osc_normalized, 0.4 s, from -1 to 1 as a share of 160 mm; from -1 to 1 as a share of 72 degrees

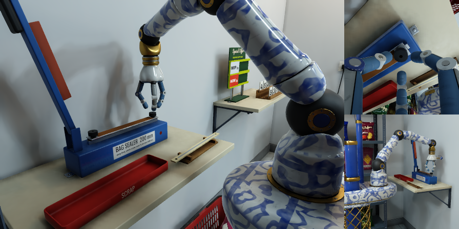R 578 -26 984, 0 0 -100, -92 -39 0, 36, tips 0 -26 146, 22 13 146, -22 13 146. Base. Camera -2 558 1194, 61 -74 -29, -77 -64 -1

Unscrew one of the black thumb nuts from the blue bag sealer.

[0.016, -0.002, -0.146, 0.000, 0.003, -0.013, 0.48, 0.000, -0.004, 0.003, -0.004, -0.006, 0.004, 0.004, -0.007, 0.004, 0.000, 0.000, 0.000]
